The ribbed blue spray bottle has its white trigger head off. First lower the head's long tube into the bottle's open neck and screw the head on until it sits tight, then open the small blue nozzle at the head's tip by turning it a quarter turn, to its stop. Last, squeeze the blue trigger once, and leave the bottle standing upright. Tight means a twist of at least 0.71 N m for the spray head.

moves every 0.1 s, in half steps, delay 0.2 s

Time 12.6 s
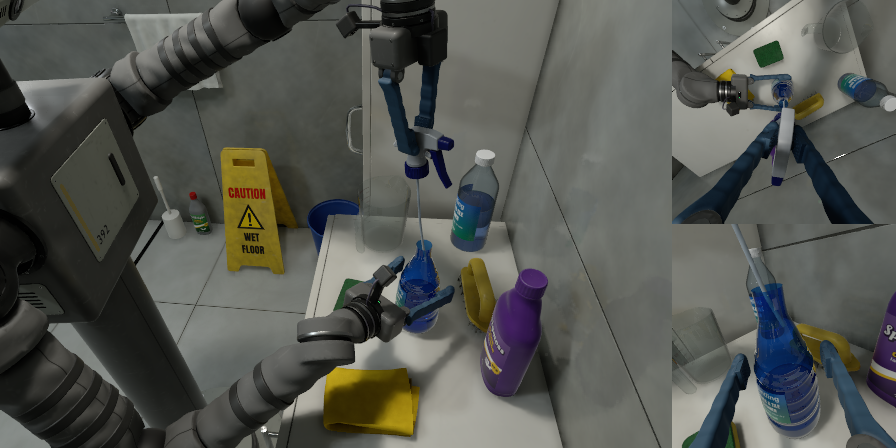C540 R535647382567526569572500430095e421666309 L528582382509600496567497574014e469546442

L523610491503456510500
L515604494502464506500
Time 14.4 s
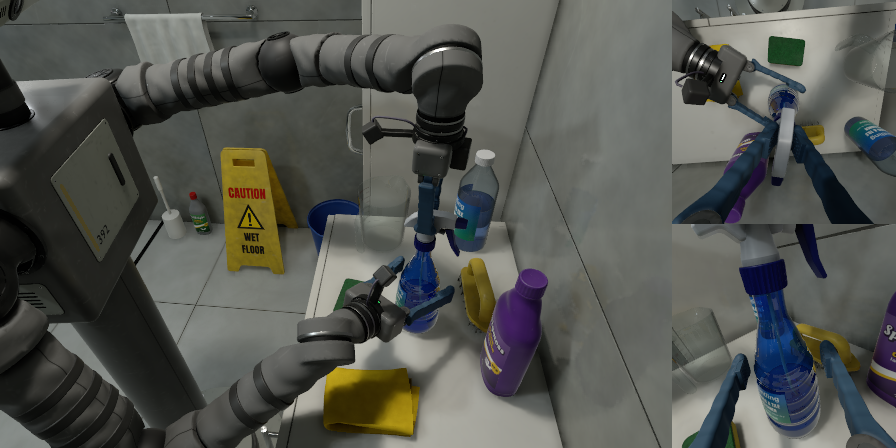C540 R535647382567526569572500430095e421666309 L532613379500600501536499593014e475564437

L500512500
L500512500
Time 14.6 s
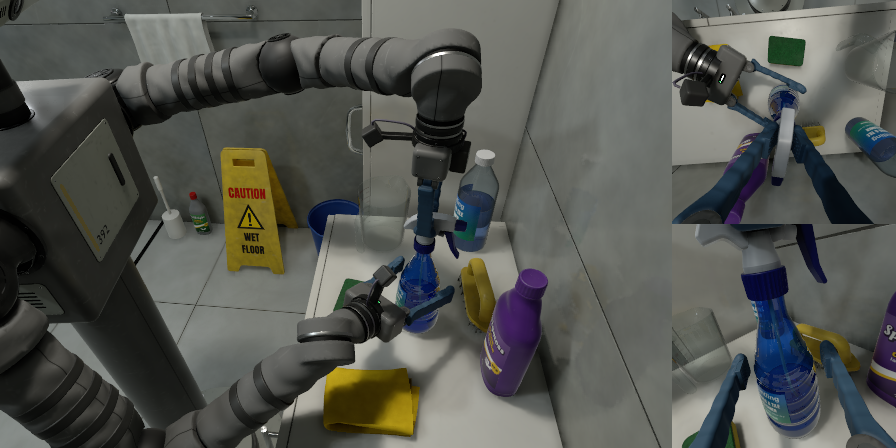C540 R535647382567526569572500430095e421666309 L532614379500600501536499593014e475565437

L500512500
L500510500
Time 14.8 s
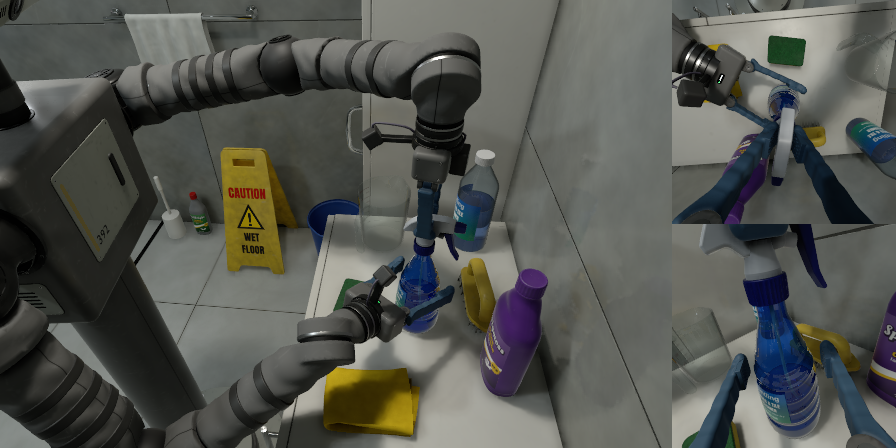C540 R535647382567526569572500430095e421666309 L532615379500600501536499593014e475566437

L500500500
hold
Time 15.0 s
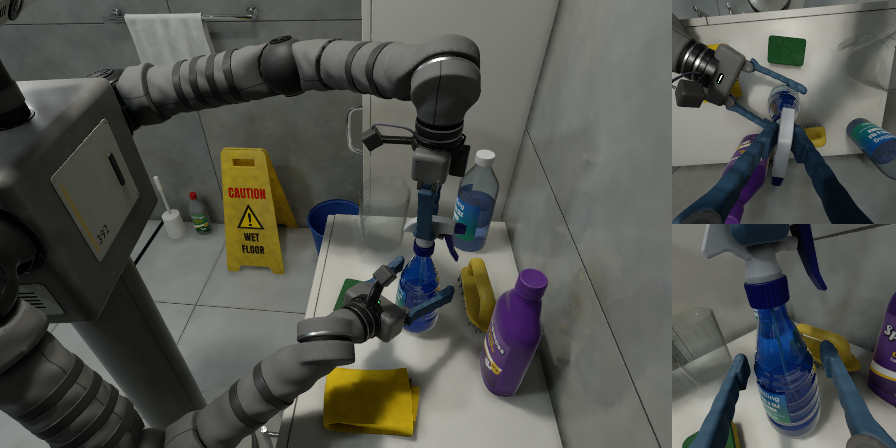C540 R535646382567526569572500430095e421666309 L532615379500600500536500593014e475566438

hold
hold
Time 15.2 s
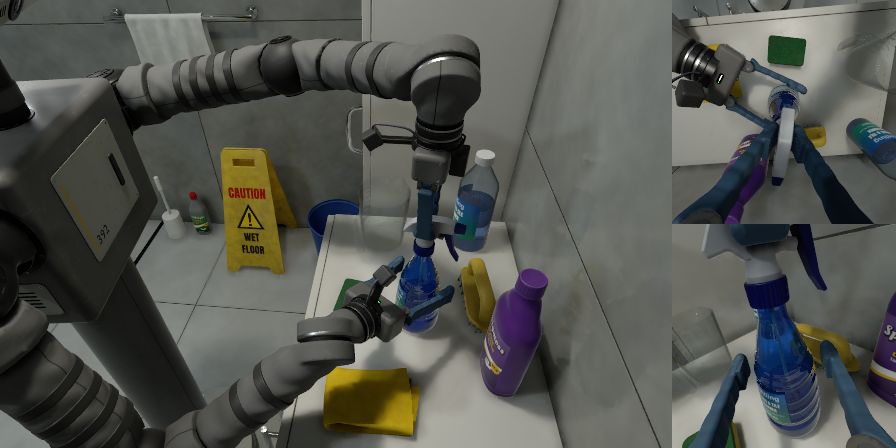C540 R535647382567526569572500430095e421666309 L532615379500600501536500593014e475566438

hold
hold
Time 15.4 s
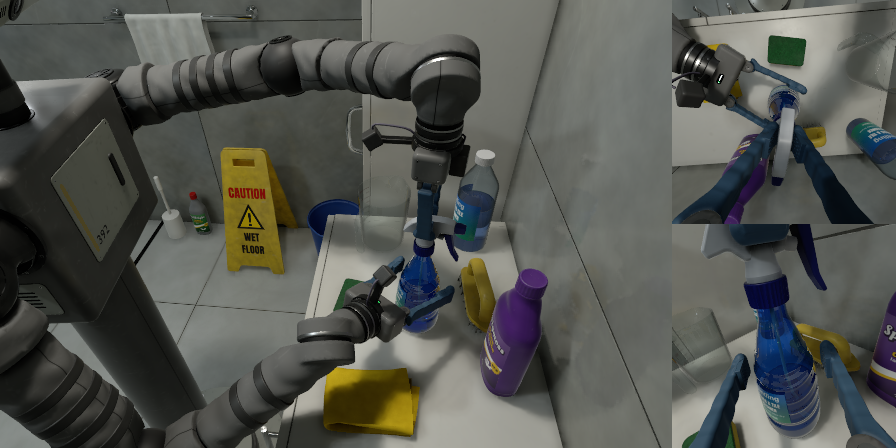C540 R535646382567526569572500430095e421666309 L532615379500600501536500593014e475566438

R500500500500500500460 L500500500500500500500
R500500500500500500460
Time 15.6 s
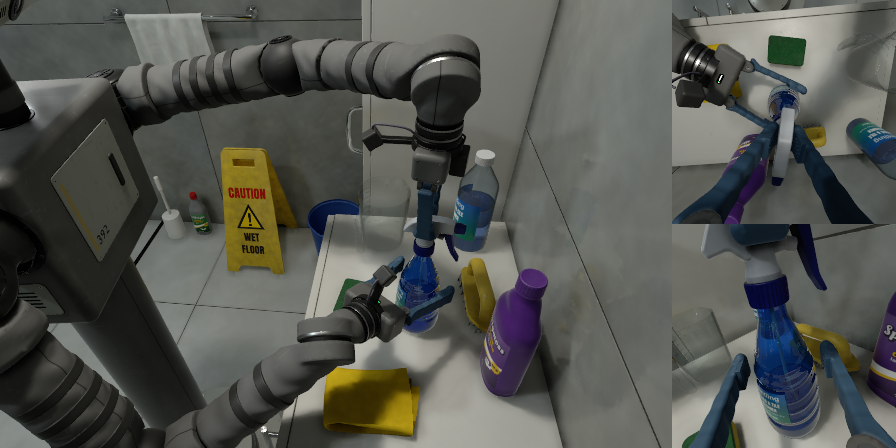C540 R535647382567526569572500430095e421666309 L532615379500600501536500593014e475566438

R500500500500500500460
R500500500500500500460
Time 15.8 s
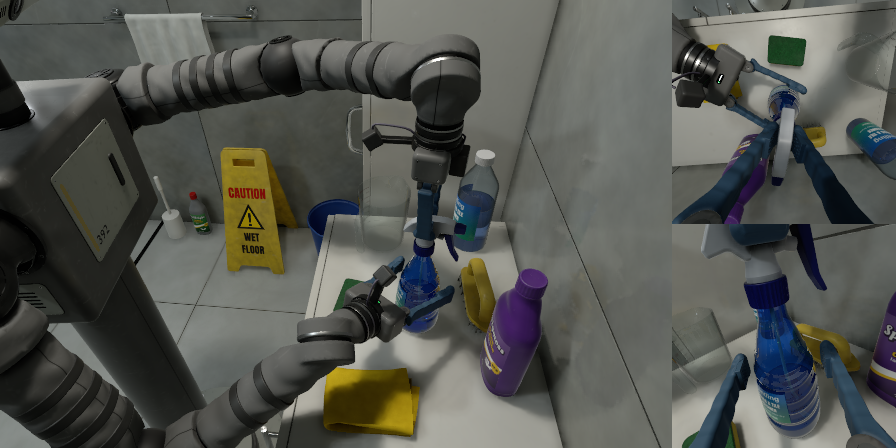C540 R535647382567526569572500430094e421666309 L532615379500600500536500593014e475566438

hold
hold
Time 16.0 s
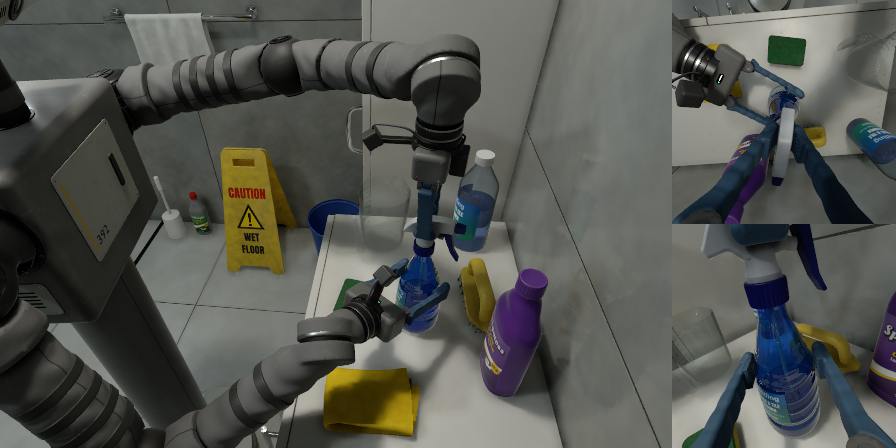C540 R535647382567526569572500430068e421667309 L532615379500600500536500593014e475566438

L500500500500504500500
R500500500500498500500 L500500500500540500500
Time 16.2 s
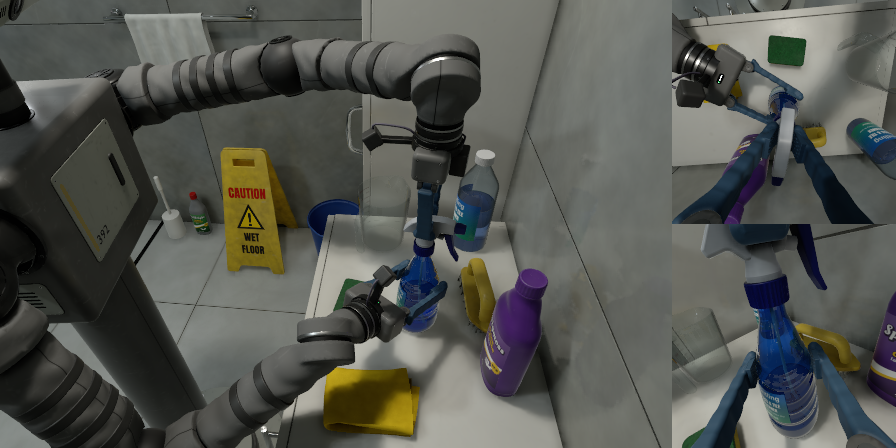C540 R535647382567526569572500431061e421666309 L532615379500600500536500593014e475566438

R500498500500496500500 L500502500500584500500
R498498501500492500500 L500502500500616500500
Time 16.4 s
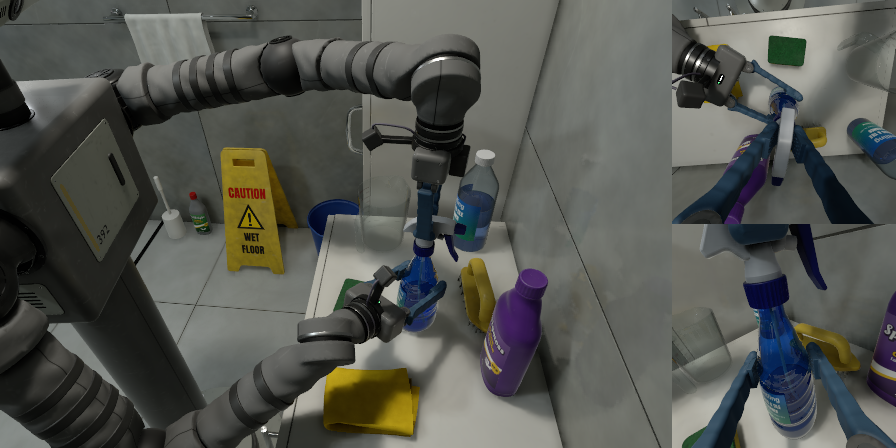C540 R535647382567526570572500431059e421666309 L532615379500600500542500591014e475566438

R498498501500490500494 L500502500500628500500
R498498501500490500500 L500502500500630500500
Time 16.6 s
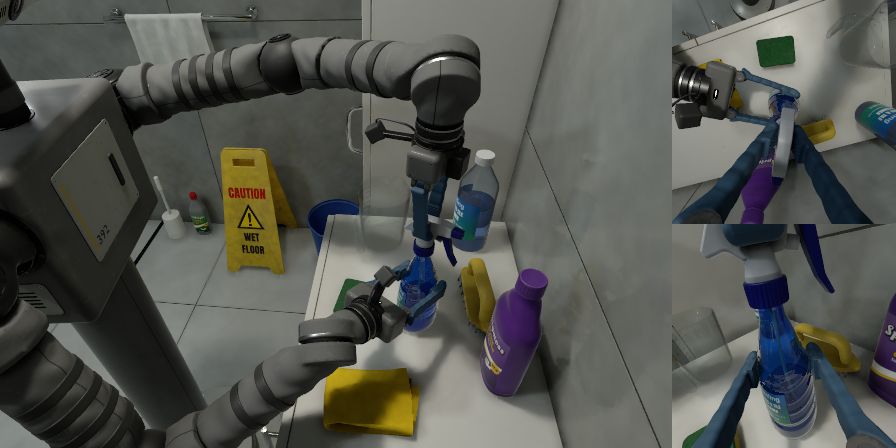C540 R535647382566526571573500432059e422666308 L532615379500600500570500571014e475564438

R498498501500488500500 L500502500500630500500
R498500501500488500500 L500502500500630500500
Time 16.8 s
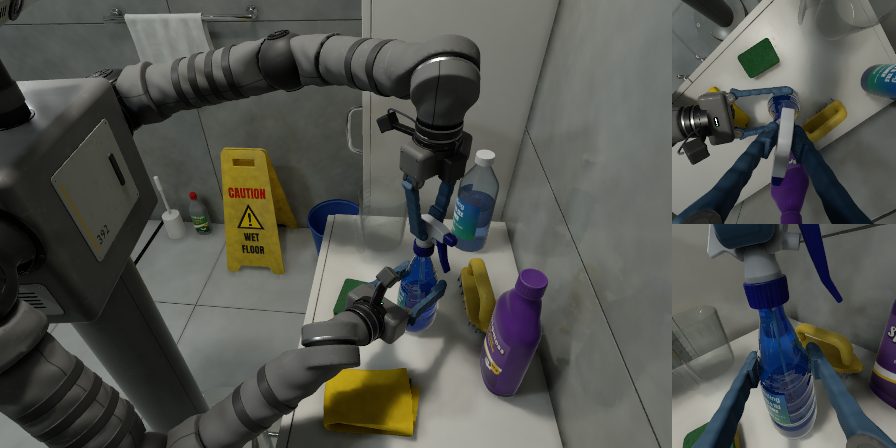C540 R535647382563526573575500434059e423665307 L532615379500600500592500538014e475563438

R498500501500486500500 L502502499500630500500
R498500501500486500500 L499502498500630500500
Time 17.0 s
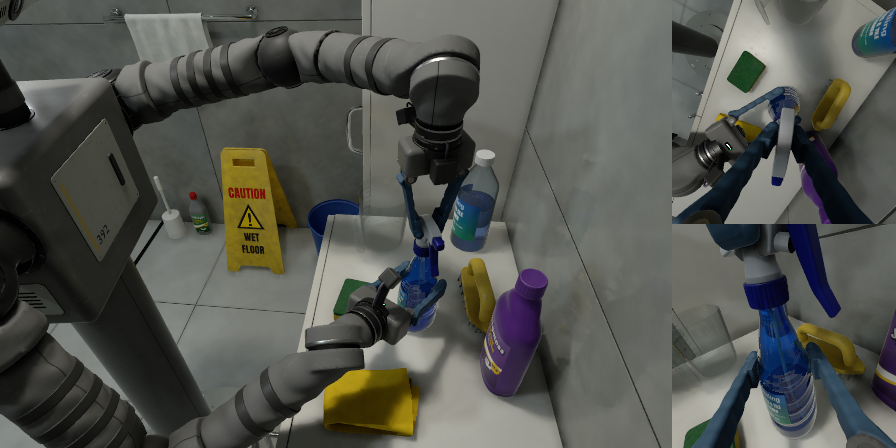C540 R535647382561526575578500437059e425664305 L532615379500600500600500499014e474562438

R498498501500486500500 L500502500500630500500
R498500501500486500500 L500502500500630500500
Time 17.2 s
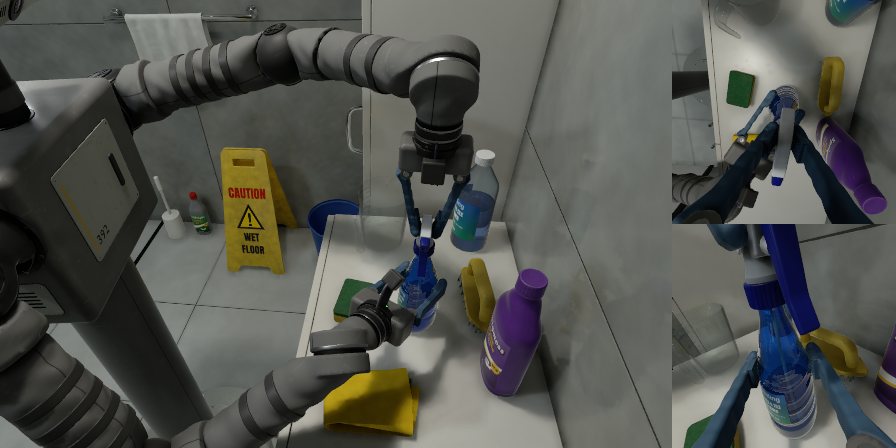C540 R535647382557526578580500441059e426663303 L532615379500600500592500460014e474560438

R498500501500486500500 L500502500500630500500
R498500501500486500500 L500502500500632500500
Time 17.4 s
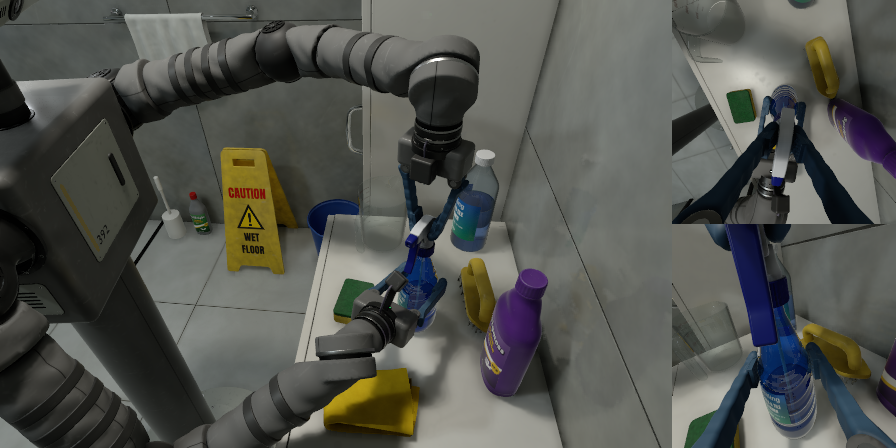C540 R534647383554526580583500444059e428662302 L532615379500600500569500427014e474559438

R498500501500486500500 L500502500500632500500e500498503
R498500501500486500500 L500502500500630500500
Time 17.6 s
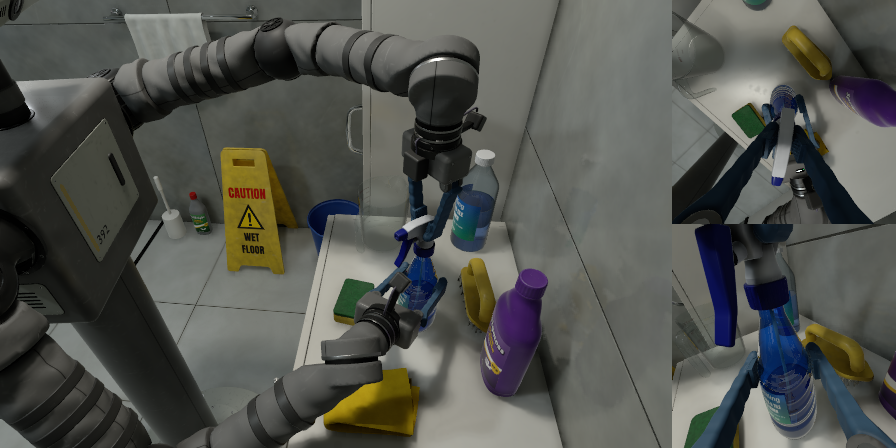C540 R534647383550526582585500448059e429661301 L532615379500600500534500406014e474558438

R498500501500486500500 L500502500500630500500
R498500501500486500500 L500502500500630500500
